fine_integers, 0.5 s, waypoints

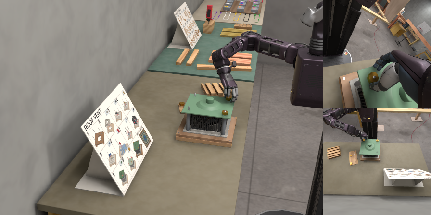R 390 -12 151, 0 0 -100, -61 79 0, 37, tips 6 12 104, 20 61 105, 5 62 105, -8 34 55, -18 33 50. Base. Camera 264 1825 951, 22 -88 -43, -97 -25 2
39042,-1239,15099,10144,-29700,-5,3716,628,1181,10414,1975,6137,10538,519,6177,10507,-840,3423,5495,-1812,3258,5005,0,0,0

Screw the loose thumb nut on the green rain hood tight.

40366,-3170,15099,10086,-29776,52,3243,1297,1770,10435,1954,6134,10536,548,6152,10449,-842,3426,5494,-1794,3256,5012,-30,32,5
